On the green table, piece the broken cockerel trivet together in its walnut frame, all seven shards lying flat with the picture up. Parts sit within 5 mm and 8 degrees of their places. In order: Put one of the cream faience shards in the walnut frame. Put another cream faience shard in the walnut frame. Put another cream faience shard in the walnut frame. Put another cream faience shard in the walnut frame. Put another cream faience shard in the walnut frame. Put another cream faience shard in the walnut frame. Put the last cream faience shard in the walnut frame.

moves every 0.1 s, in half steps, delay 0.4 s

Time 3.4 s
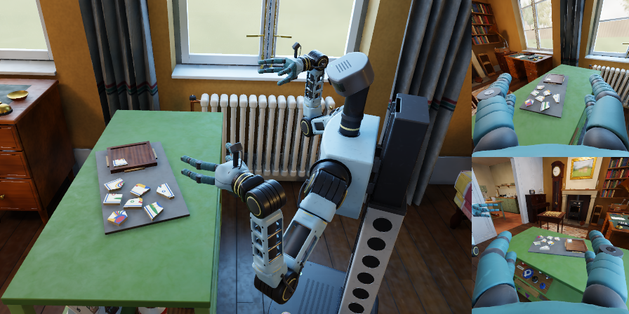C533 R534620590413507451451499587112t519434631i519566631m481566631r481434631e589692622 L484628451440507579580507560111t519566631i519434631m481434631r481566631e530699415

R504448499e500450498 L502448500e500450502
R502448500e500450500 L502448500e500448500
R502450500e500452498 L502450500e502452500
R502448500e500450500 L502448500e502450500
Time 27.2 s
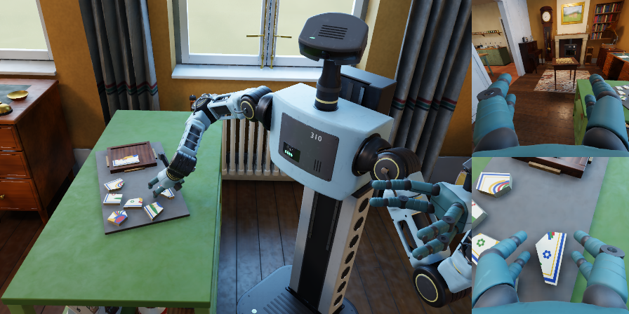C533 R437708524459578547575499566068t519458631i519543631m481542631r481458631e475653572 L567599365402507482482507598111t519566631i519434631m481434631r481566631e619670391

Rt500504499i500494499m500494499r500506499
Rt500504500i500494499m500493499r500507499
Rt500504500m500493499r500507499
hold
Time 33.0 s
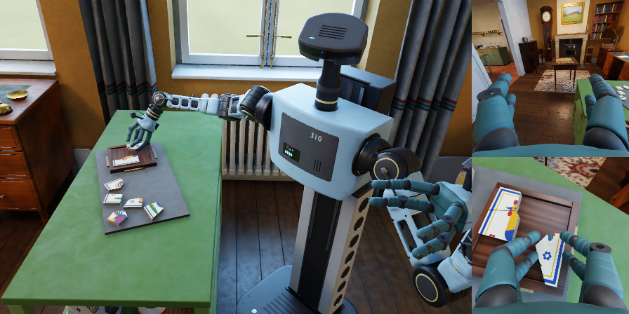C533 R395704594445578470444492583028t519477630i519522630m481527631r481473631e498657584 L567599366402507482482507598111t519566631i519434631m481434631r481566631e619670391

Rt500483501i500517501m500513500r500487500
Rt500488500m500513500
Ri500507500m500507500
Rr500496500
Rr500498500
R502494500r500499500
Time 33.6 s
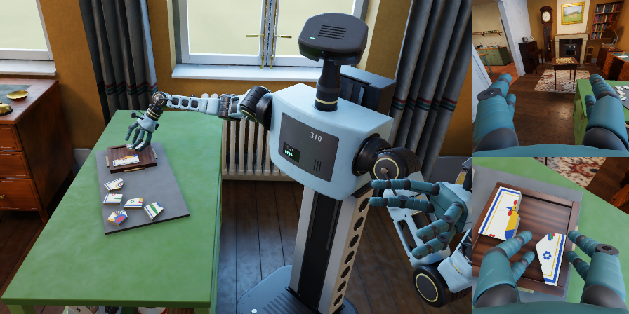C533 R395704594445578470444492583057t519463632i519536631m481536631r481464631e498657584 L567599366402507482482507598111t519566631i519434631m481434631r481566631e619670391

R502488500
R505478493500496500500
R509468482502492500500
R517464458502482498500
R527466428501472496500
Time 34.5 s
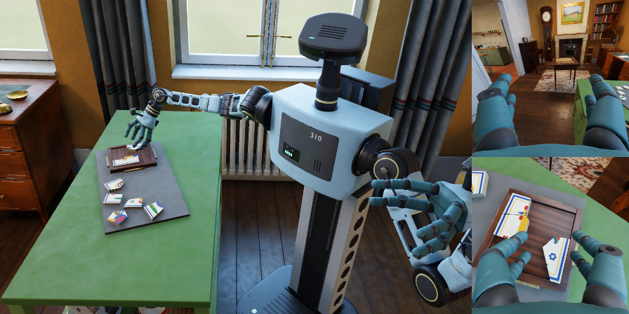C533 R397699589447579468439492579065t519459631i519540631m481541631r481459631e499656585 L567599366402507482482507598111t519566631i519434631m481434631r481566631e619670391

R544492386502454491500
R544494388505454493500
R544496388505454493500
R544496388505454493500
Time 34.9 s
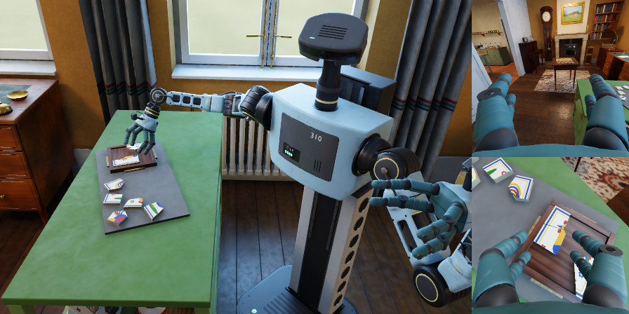C533 R404695571460581458421493561065t519459631i519540631m481541631r481459631e502656587 L567599366402507482482507598111t519566631i519434631m481434631r481566631e619670391

R544498388505454493500
R544500388505454495500
R544502388505454495500
R544504388506454497500
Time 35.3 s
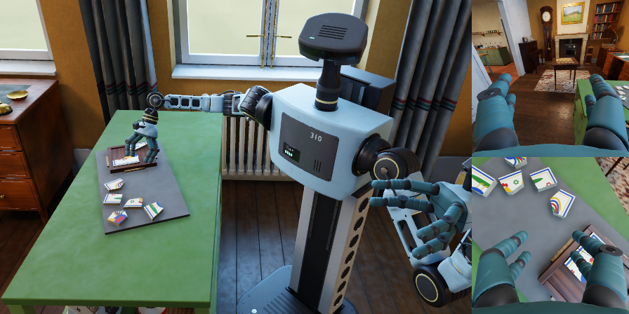C533 R412695551476584452407494537065t519459631i519540631m481541631r481459631e501655587 L567599366402507482482507598111t519566631i519434631m481434631r481566631e619670391

R544504388506456497500
R545508390506456497500
R545510390507456497500
R547512390508454499500
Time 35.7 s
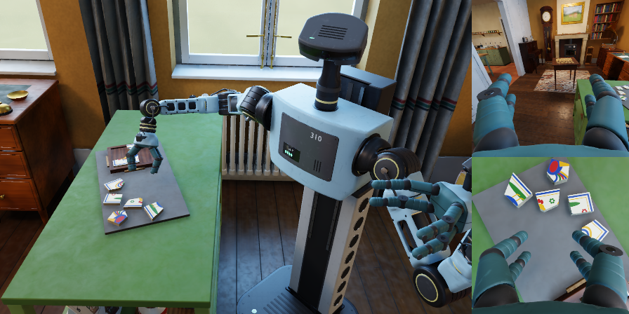C533 R419695531492587451401497511065t519459631i519540631m481541631r481459631e496652586 L567599366402507482482507598111t519566631i519434631m481434631r481566631e619670391

R543518394506456499500
R541522405504460499500e419410460
R532526429504470499500
R520526456502480502500
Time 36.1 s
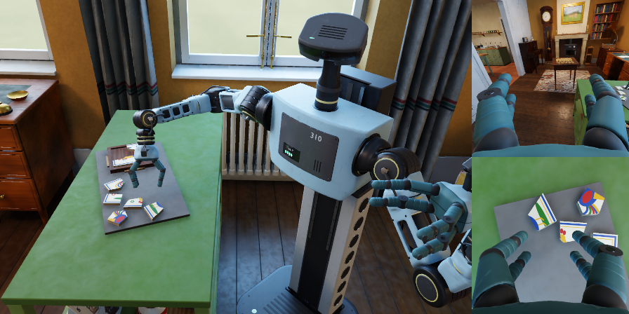C533 R427697512506589455401499484065t519459631i519540631m481541631r481459631e486648583 L567599366402507482482507598111t519566631i519434631m481434631r481566631e619670391

R510520478
hold
R502504500
hold
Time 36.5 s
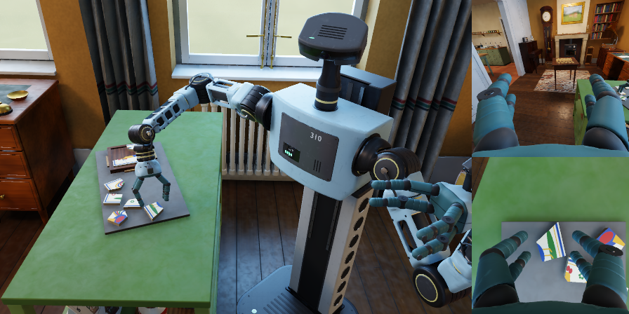C533 R434701496516591461407501462065t519459631i519540631m481541631r481459631e472633577 L567599365402507482482507598111t519566631i519434631m481434631r481566631e619670391

hold
hold
hold
hold
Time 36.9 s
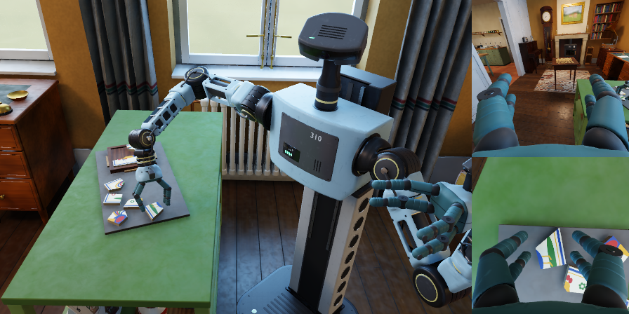C533 R435703494517591461408500460065t519459631i519540631m481541631r481459631e468627573 L567599366402507482482507598111t519566631i519434631m481434631r481566631e619670391

R502512502
R502524502
R502530500
R500524500
R500514500
hold
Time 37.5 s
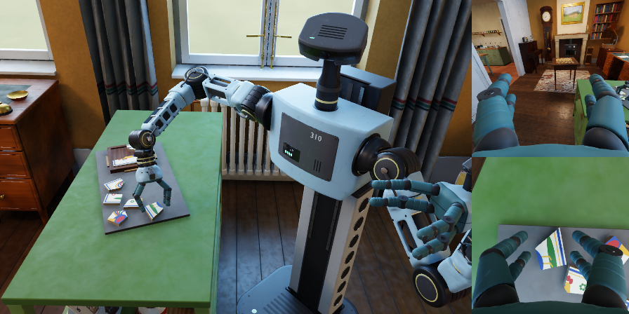C533 R435704494517591461408500460065t519459631i519540631m481541631r481459631e468627573 L567599366402507482482507598111t519566631i519434631m481434631r481566631e619670391

R502500502
hold
hold
R502500500t500506500i500494500m500494500r500506500
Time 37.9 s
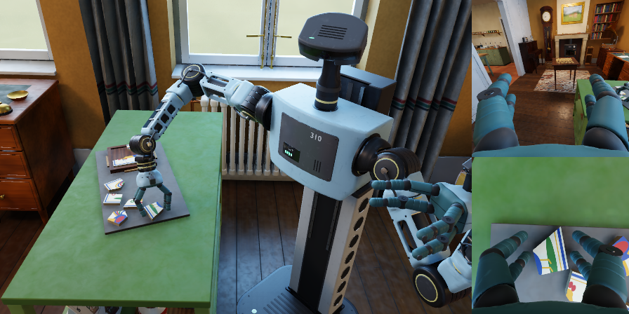C533 R435709494517591461408500460065t519459631i519540631m481541631r481459631e466623570 L567599365402507482482507598111t519566631i519434631m481434631r481566631e619670391

R504500497t500501500i500498500m500498500r500502500
Rt500504500i500494500m500494500r500506500
Rt500505500i500495500m500495500r500505500
R502498502t500505500
Rt500505500i500495500m500495500r500505500
R502494502t500505500i500495500m500495500r500505500
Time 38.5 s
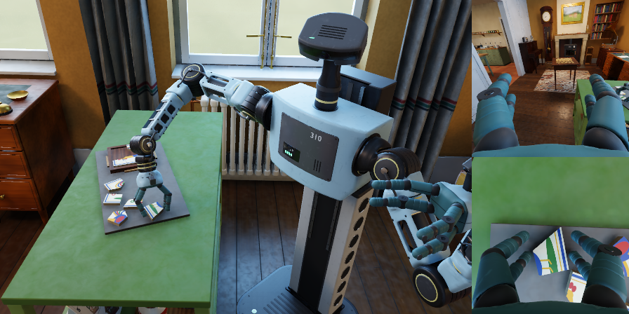C533 R435709494517591461408500460059t519462631i519538631m481538631r481462631e465623570 L567599365402507482482507598111t519566631i519434631m481434631r481566631e619670391

R500488502t500502499i500496499m500496499r500504499
R500478502500502500500t500502499i500496499m500494499r500506499
R499468506500506500500i500497499
R495466517500518500500
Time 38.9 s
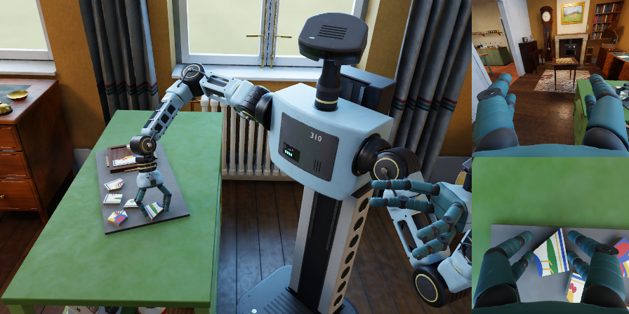C533 R435709494517591461408500460050t519466631i519533631m481534631r481466631e466623570 L567599365402507482482507598111t519566631i519434631m481434631r481566631e619670391

R491468528500530500500
R487476539500542500500
R484482546500548502500
R482486548500550502500
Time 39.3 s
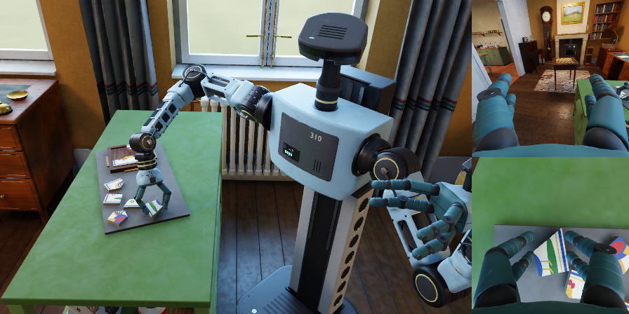C533 R435706494516591461408500461043t519469630i519529630m481533631r481467631e467625572 L567599365402507482482507598111t519566631i519434631m481434631r481566631e619670391

R482488546500548502500
R482490546502548500500
R482490546502548500500
R482490546500548500500
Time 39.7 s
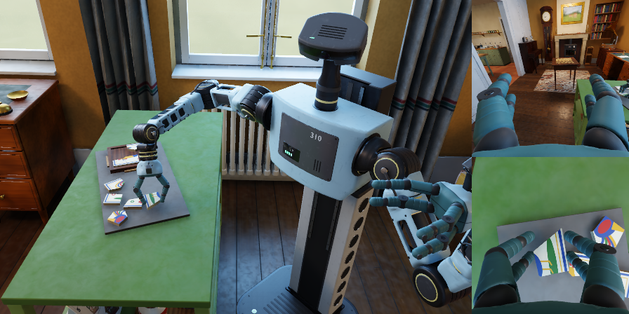C533 R432701500507591458402500482042t519470630i519528630m481533631r481467631e478642580 L567599366402507482482507598111t519566631i519434631m481434631r481566631e619670391

R484492546500548500500
R484494546500548500500
R484494546502548502500
R482494548502548502500
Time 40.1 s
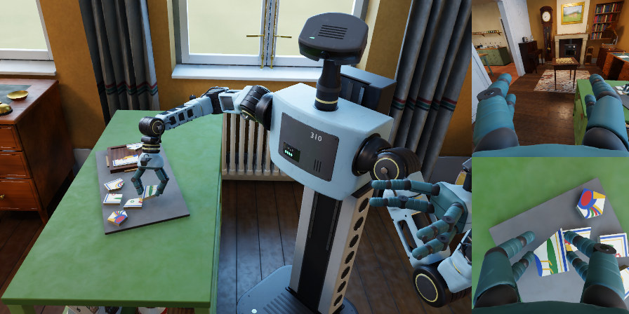C533 R429699507495591458401499511042t519470630i519528630m481533631r481467631e487649583 L567599365402507482482507598111t519566631i519434631m481434631r481566631e619670391

R482494548500548502500
R484496548500548500500
R484496548500548500500
R484496548502548500500
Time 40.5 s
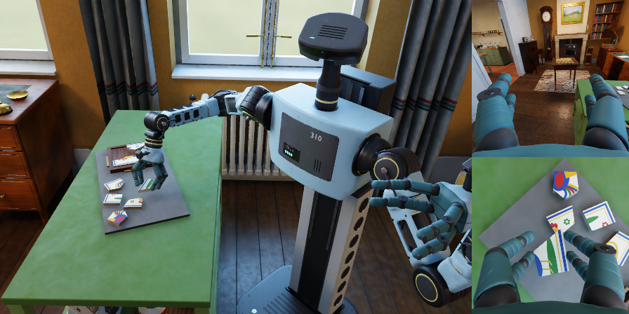C533 R425698515483591461408499540042t519470630i519528630m481533631r481467631e494652585 L567599365402507482482507598111t519566631i519434631m481434631r481566631e619670391

R484496548502548502500
R484496548502548502500
R484496548500548502500
R484498548500548500500
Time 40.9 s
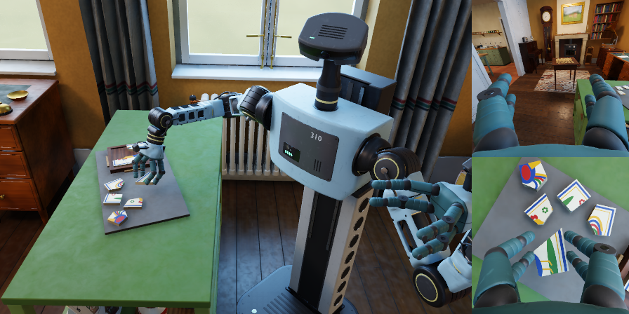C533 R422697524472591468424499565042t519470630i519528630m481533631r481467631e499655586 L567599366402507482482507598111t519566631i519434631m481434631r481566631e619670391

R484498548500548500500
R485498550502548500500
R485498550502548502500
R487498549502548502500
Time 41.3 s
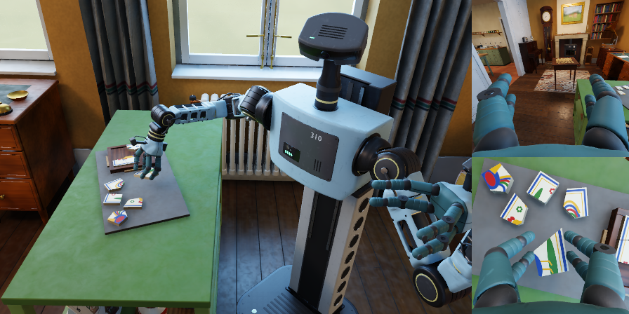C533 R419697533464591478446499584042t519470630i519528630m481533631r481467631e502656586 L567599366402507482482507598111t519566631i519434631m481434631r481566631e619670391

R486498547500548500500
R486498547500548500500
R487498549500548500500
R487498549502546500500
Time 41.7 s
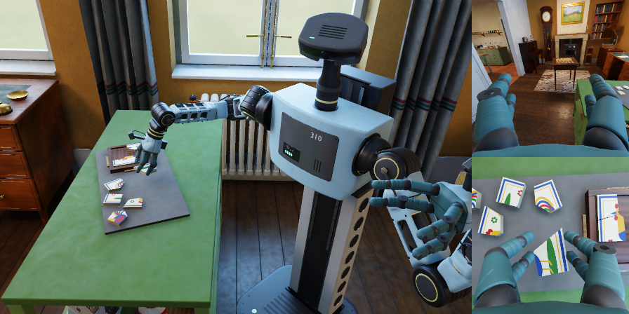C533 R416697541459591490472498596042t519470630i519528630m481533631r481467631e503658586 L567599366402507482482507598111t519566631i519434631m481434631r481566631e619670391

R489500549502548500500
R489500549502548500500
R489500549502548502500
R489500549502548502500
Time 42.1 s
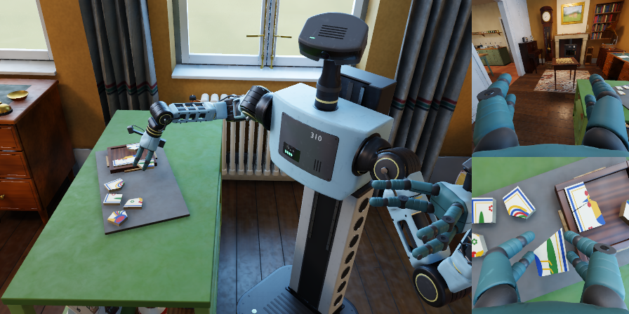C533 R413697550458591502501499600042t519470630i519528630m481533631r481467631e503659585 L567599366402507482482507598111t519566631i519434631m481434631r481566631e619670391

R488500547502548500500
R488500547500548500500
R490500547500546500500
R491502549500546500500
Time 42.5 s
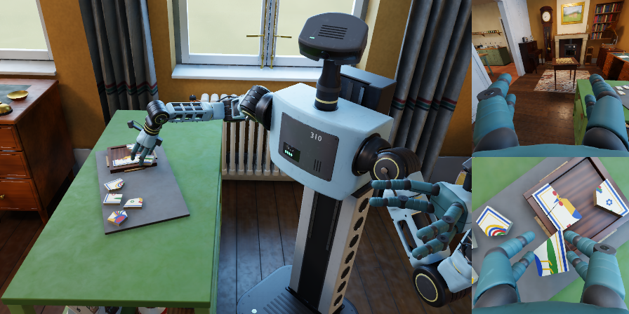C533 R411697559461591514530498595042t519470630i519528630m481533631r481467631e500659584 L567599366402507482482507598111t519566631i519434631m481434631r481566631e619670391

R491500549502548500500
R490502547502548500500
R490502547502548500500
R490502547500548500500e471476499
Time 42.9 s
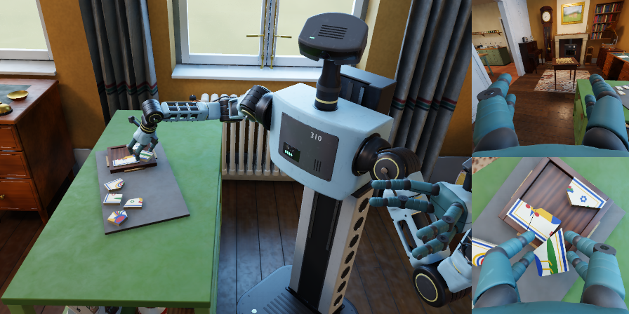C533 R409697568466591525556498583042t519470630i519528630m481533631r481467631e497659583 L567599366402507482482507598111t519566631i519434631m481434631r481566631e619670391

R490502547500548500500e472470501
R492504546502548500500
R492504546502546500500
R494506542502542500500
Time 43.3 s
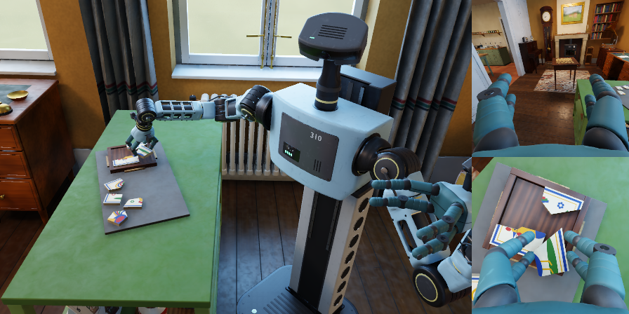C533 R407698576476591534578497563042t519470630i519528630m481533631r481467631e492657582 L567599366402507482482507598111t519566631i519434631m481434631r481566631e619670391

R494506536500538502500
R497508527500528502500
R497508517500518502500
hold
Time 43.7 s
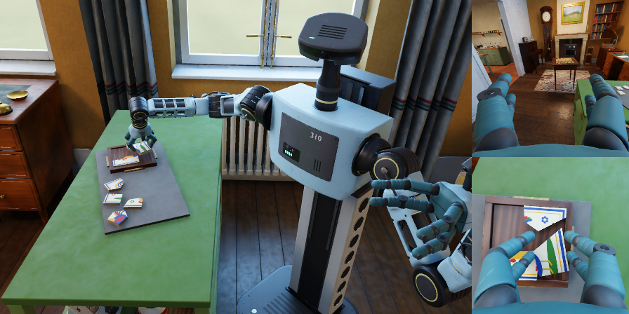C533 R405699585487591540593497538042t519470630i519528630m481533631r481467631e487653581 L567599366402507482482507598111t519566631i519434631m481434631r481566631e619670391

R501502504500504500500
R502498502
hold
hold
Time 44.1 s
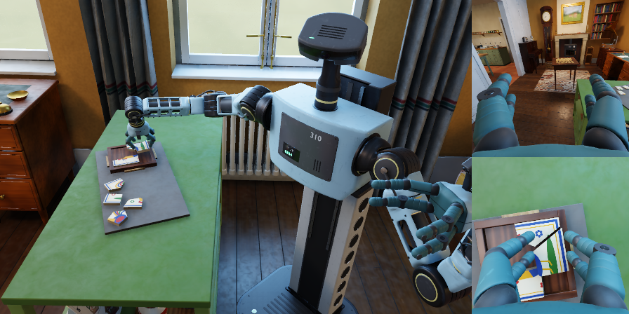C533 R404701590495591542598497519042t519470630i519528630m481533631r481467631e483651579 L566599366402507482482507598111t519566631i519434631m481434631r481566631e619670391

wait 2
R502504502501498504500
R502510502501498506500
R502514502
R502516502500498502500
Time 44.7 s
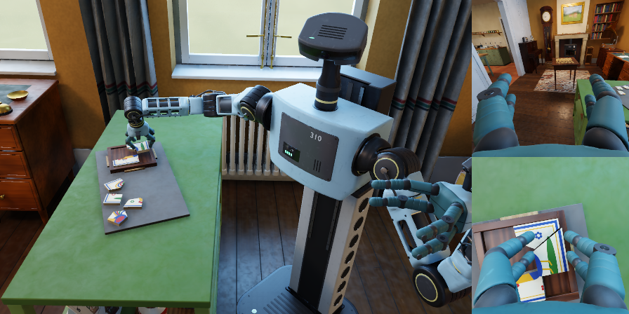C533 R404701591495591542598497518042t519470630i519528630m481533631r481467631e482651579 L566599366402507482482507598111t519566631i519434631m481434631r481566631e619670391

R502512502
hold
hold
hold
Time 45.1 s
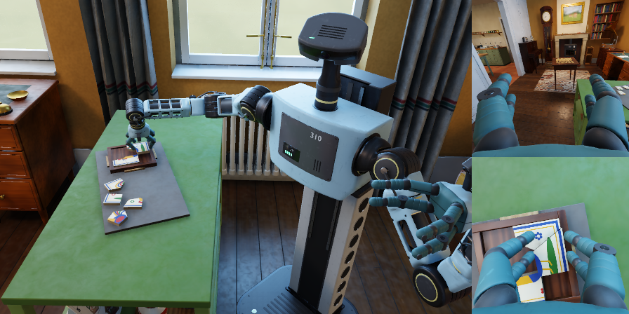C533 R404703591493590543598499518042t519470630i519528630m481533631r481467631e484652579 L567599366402507482482507598111t519566631i519434631m481434631r481566631e619670391

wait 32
Rt500499500i500501500m500496499r500504499
Rt500495501i500506501m500501500r500499500
Rt500491501i500511501m500506500r500494500
Rt500490501i500513501m500508500r500492500
Rt500493500m500508500
Ri500505500m500505500r500496500
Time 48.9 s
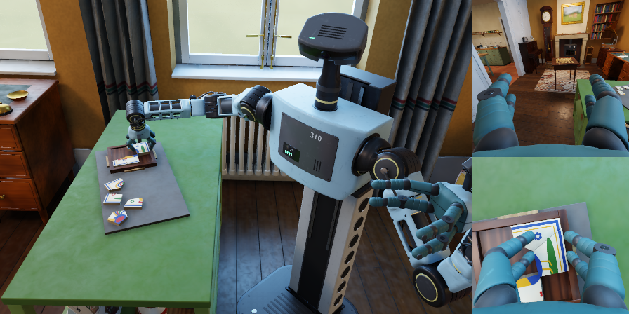C533 R404704591493590543598499519042t519469630i519528630m481533631r481466631e484653579 L567599366402507482482507598111t519566631i519434631m481434631r481566631e619670391

Rm500502500
hold
R502494500
R502488500
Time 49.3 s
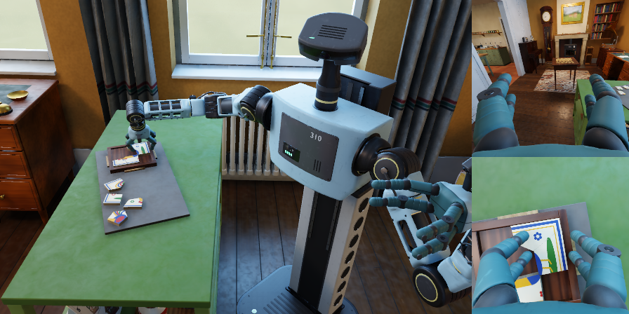C533 R404704591493590543598499519063t519460631i519539631m481539631r481460631e484653579 L567599366402507482482507598111t519566631i519434631m481434631r481566631e619670391

R501478494
R503468483500502500500
R502464457500506500500e486474503
R503466420500512500500e473466497
R504472391500514500500
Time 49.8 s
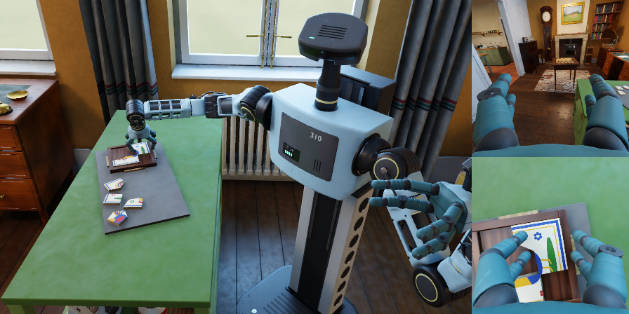C533 R404704591493590543598499519066t519459631i519541631m481541631r481459631e484653579 L567599366402507482482507598111t519566631i519434631m481434631r481566631e619670391

R503480375500516500500
R503486373498516500500
R504490377498516500500
R507492385498518500500
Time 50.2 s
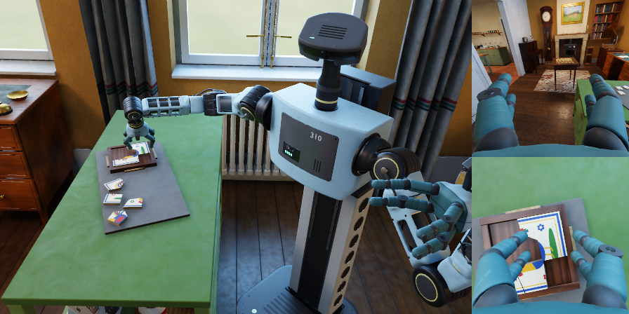C533 R404698584494590543599499516066t519459631i519541631m481541631r481459631e482649580 L567599366402507482482507598111t519566631i519434631m481434631r481566631e619670391

R505492385498518500500
R504494379496518499500e458546426
R502496369496516499500e458544416
R502498367498516500500e455526411
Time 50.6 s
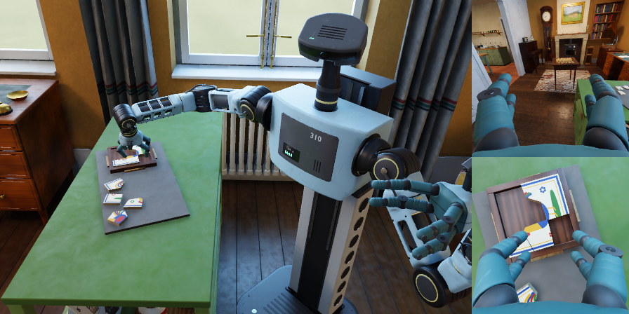C533 R405696562497590544600500507066t519459631i519541631m481541631r481459631e473642575 L566599365402507482482507598111t519566631i519434631m481434631r481566631e619670391

R504500369498516502500e459516410
R503502373498516502500e460506408
R505504373498516500500e464498405
R503508375498516500500e469496398
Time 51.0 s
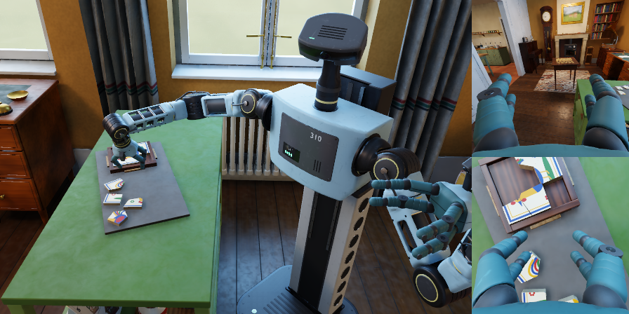C533 R405695542503590543600499496066t519459631i519541631m481541631r481459631e465647564 L567599366402507482482507598111t519566631i519434631m481434631r481566631e619670391

R505512375498516500500e474494393
R504518379498514502500e482490393
R505522393498512502500e489492398
R502524414498510502500e498494411
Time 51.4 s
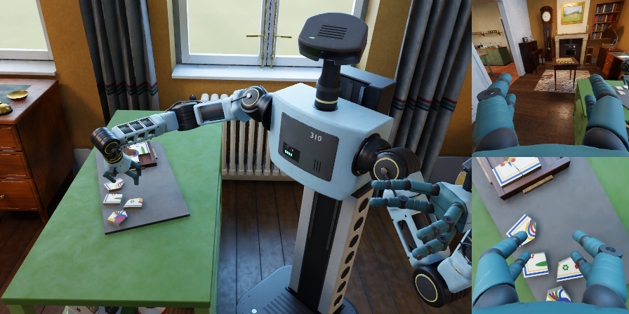C533 R406696519506590542599499486066t519459631i519541631m481541631r481459631e458649547 L567599365402507482482507598111t519566631i519434631m481434631r481566631e619670391

R504526444498508500500
R503522471
R502514491
hold
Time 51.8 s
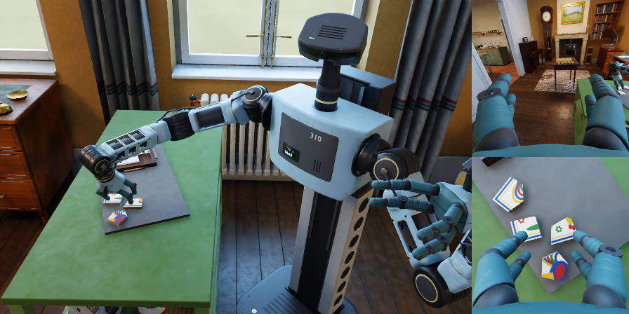C533 R406699497510590542597500477066t519459631i519541631m481541631r481459631e454647529 L567599365402507482482507598111t519566631i519434631m481434631r481566631e619670391

hold
R500500502
hold
hold
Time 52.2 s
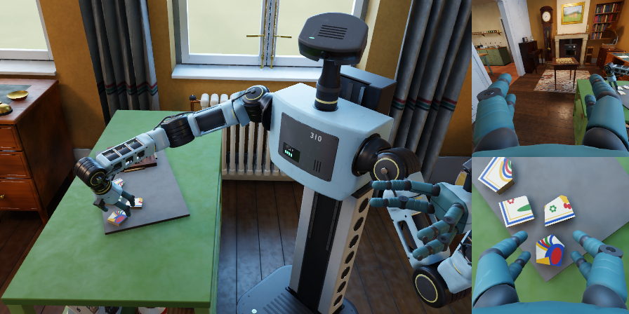C533 R406703489512591541596500473066t519459631i519541631m481541631r481459631e455648520 L567599365402507482482507598111t519566631i519434631m481434631r481566631e619670391

hold
R501512504
R501526504
R501532504
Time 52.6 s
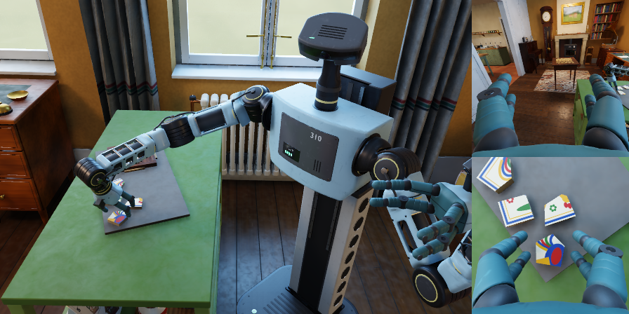C533 R406703489512591541596500474066t519459631i519541631m481541631r481459631e455648520 L567599365402507482482507598111t519566631i519434631m481434631r481566631e619670391

R500526502
R500514502498500500500
hold
hold
hold
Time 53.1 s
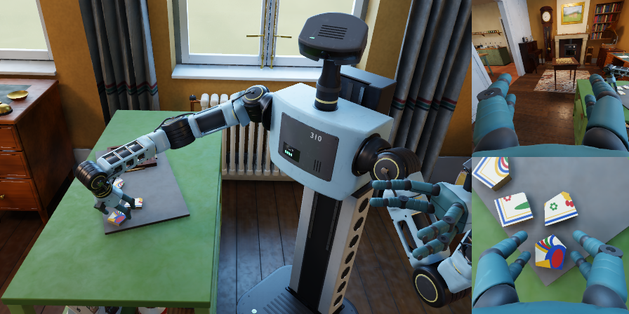C533 R406707490512591541596500473066t519459631i519541631m481541631r481459631e455649520 L567599365402507482482507598111t519566631i519434631m481434631r481566631e619670391

R503500504t500512500i500488500m500488500r500512500
R503500506
Rt500501500i500499500m500498500r500502500
Rt500503499i500494499m500493499r500506499
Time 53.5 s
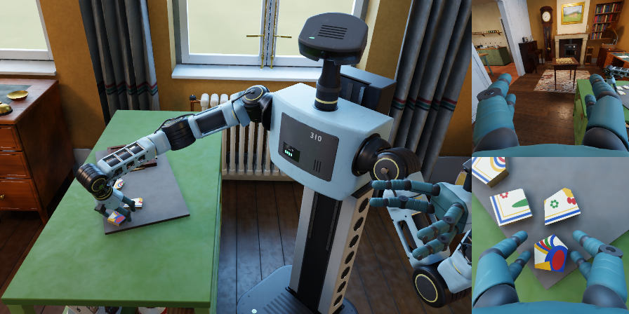C533 R406709490512591540596499473066t519459631i519541631m481541631r481459631e456649519 L567599365402507482482507598111t519566631i519434631m481434631r481566631e619670391

Rr500506499
Rt500505499i500493499r500507499
Rt500503500
hold
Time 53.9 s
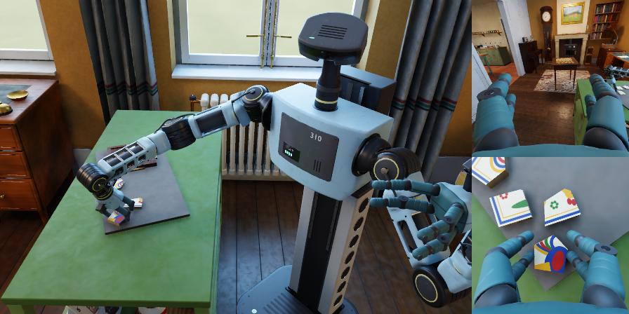C533 R406709490511591540596499474051t519466631i519533631m481535631r481466631e456649520 L567599365402507482482507598111t519566631i519434631m481434631r481566631e619670391

R502494502i500499500
R500488502
R501476504
R499466514500498500500
R494458546500488498500
